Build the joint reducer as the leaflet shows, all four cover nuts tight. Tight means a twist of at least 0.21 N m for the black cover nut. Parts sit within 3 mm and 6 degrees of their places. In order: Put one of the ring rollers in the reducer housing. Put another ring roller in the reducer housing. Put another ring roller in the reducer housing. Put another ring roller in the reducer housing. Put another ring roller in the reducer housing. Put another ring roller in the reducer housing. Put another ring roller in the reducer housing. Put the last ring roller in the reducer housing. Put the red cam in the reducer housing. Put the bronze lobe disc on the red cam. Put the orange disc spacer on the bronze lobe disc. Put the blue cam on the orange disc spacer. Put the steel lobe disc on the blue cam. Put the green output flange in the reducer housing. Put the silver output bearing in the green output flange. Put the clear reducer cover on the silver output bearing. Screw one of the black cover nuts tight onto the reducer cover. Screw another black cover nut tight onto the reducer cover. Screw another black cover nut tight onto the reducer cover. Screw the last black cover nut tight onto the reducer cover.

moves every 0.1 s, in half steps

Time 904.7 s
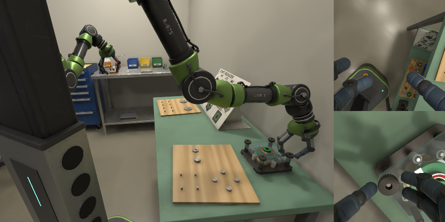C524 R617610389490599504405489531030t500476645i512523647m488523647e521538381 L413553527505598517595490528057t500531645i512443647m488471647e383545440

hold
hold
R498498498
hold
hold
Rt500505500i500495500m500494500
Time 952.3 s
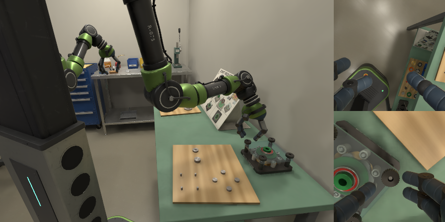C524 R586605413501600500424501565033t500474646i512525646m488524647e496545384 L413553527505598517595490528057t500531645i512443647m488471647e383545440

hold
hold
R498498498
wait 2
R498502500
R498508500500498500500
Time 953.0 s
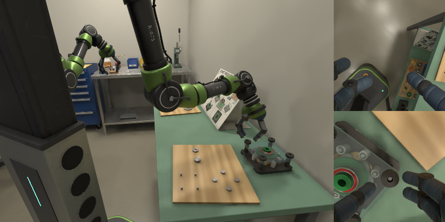C524 R586605413500600500424500565033t500474646i512525646m488524647e496545384 L413553527505598517595490528057t500531645i512443647m488471647e383545440

R498516498
R498522498
R498524498
R500522498
R500516498
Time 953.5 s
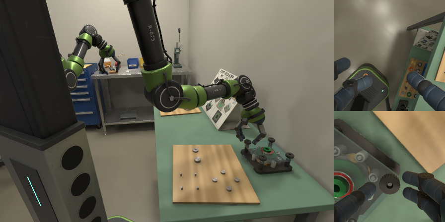C524 R586610413500600500424500565033t500474646i512525646m488524647e496545384 L413553527505598517595490528057t500531645i512443647m488471647e383545440

R500510498
hold
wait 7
R498500496
hold
R500502498
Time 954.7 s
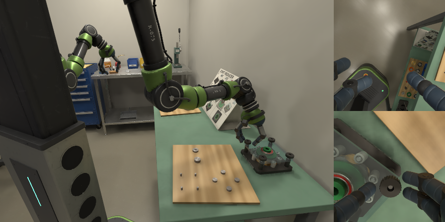C524 R586611413500600500424500565033t500474646i512525646m488524647e496545384 L413553527505598517595490528057t500531645i512443647m488471647e383545440

R500502498
R500502500
R498502498
R498502498
R498504498
hold
R498498498
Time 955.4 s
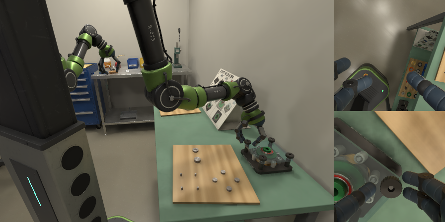C524 R586612413501600500424501564033t500474645i512525646m488524647e497545384 L413553527505598517595490528057t500531645i512443647m488471647e383545440

hold
hold
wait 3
Rt500504500i500496500m500496500
Rt500505500m500495500
Rt500505500i500496500m500495500
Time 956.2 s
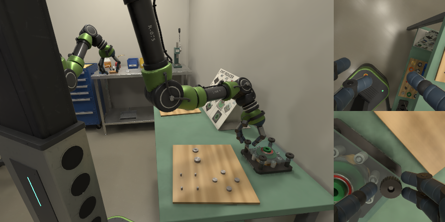C524 R586612413500600500424500565028t500477645i512522646m488522647e497545384 L413553527505598517595490528057t500531645i512443647m488471647e383545440

Rt500505500i500496500m500495500
Rt500505500i500496500m500495500
R500500498t500505500i500496500m500499500
Rt500501500i500499500m500498499
Rt500511495i500492497m500490496
Rt500520490i500484494m500481493
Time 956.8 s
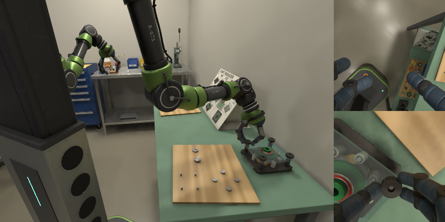C524 R586612413500600500424500565019t500482645i512519646m488519647e497545384 L413553527505598517595490528057t500531645i512443647m488471647e383545440

Rt500527486i500478491m500476490
Rt500525487
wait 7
R498498500500502500500
R498498500500508500500
R500498500500518500500
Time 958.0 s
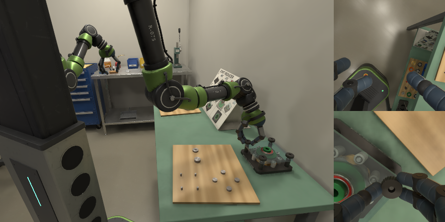C524 R587612413500600500425500566017t500483644i512518646m488518646e497545385 L413553527505598517595490528057t500531645i512443647m488471647e383545440

R500498500500524500500
R500498502500526500500
R502498502500526498500
R502498502500526498500
R502498502500522500500
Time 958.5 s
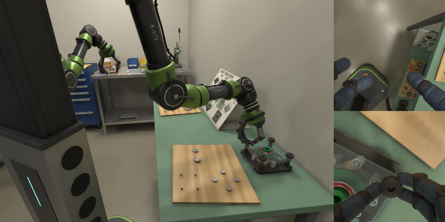C524 R587612413500600500437500577017t500483644i512518646m488517646e500545386 L413553527505598517595490528057t500531645i512443647m488471647e383545440

R502498502500518500500
R502498500500514500500
R502498500500512498500
R502498500500512500500i500478491m500481492
R502498500500512500500
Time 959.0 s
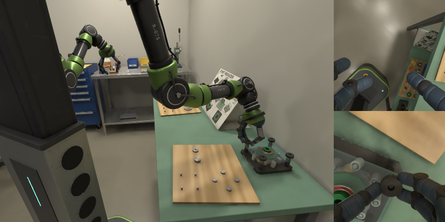C524 R587612413500600500444500583016t500483644i512519646m488515646e502544387 L413553527505598517595490528057t500531645i512443647m488471647e383545440

R502498500500512500500
R500498500500512498500i500476490m500483493
R498498498500510498500
R498498498500510500500
R498498498500510500500
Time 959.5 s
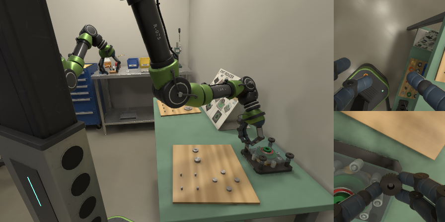C524 R587612413500600500450500587016t500483644i512519647m488513645e503544388 L413553527505598517595490528057t500531645i512443647m488471647e383545440

R498498498500512500500
R498498498500516500500t500524488i500475489m500485493
R498498498500520500500
R498498498500520500500
R498498498500516500500m500488495
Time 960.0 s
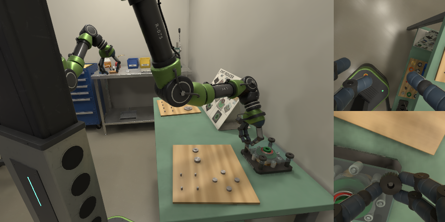C524 R588612413500600500460500591014t500484644i512520647m488511644e505543389 L413553527505598517595490528057t500531645i512443647m488471647e383545440

R496496498500514500500
R496496498500512498500
R496498498500510498500
R498498498500510500500
R498496498500508500500i500474488m500489496
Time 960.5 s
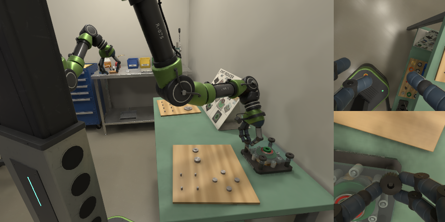C524 R587612413500600500466500594015t500483644i512520647m488511645e506543389 L413553527505598517595490528057t500531645i512443647m488471647e383545440

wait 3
Rt500513495i500486495m500494498
Rt500499500i500499500m500499500
Rt500498500i500501500m500501500
R496498498t500498500i500502500m500503500
Rt500497500i500503500m500504500
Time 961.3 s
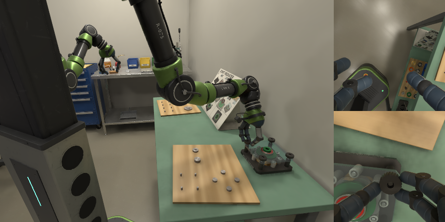C524 R588612413500600500468500595020t500481644i512522647m488513645e506543390 L413553527505598517595490528057t500531645i512443647m488471647e383545440

Rt500495500i500504499m500509500
Rt500495501i500503500m500511501
Ri500501500m500510501
Ri500499500m500504501
hold
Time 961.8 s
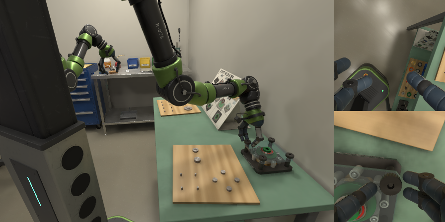C524 R587612413500600500469500595032t500475645i512525647m488525647e506543390 L413553527505598517595490528057t500531645i512443647m488471647e383545440

Rt500499500
Rt500498500
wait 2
Rt500494501i500504500m500504500
Rt500484500i500513500m500513500
Rt500482500
Rt500485499
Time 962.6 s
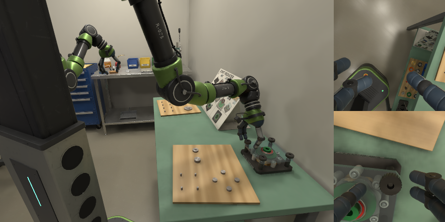C524 R587612413500600500469500595059t500459645i512535647m488535647e506543390 L413553527505598517595490528057t500531645i512443647m488471647e383545440

Rt500497500
Rt500503500
Rt500505500
R498496498
R498492498
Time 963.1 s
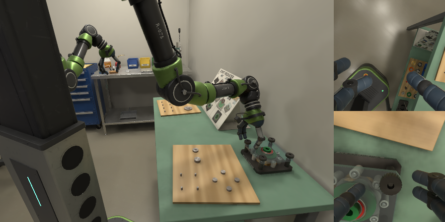C524 R587612413500600500469500595059t500460645i512537647m488537647e506543390 L413553527505598517595490528057t500531645i512443647m488471647e383545440

R498482498
R494470500
R474450504504500496500
R451432509505500492500
R421422514509500485500
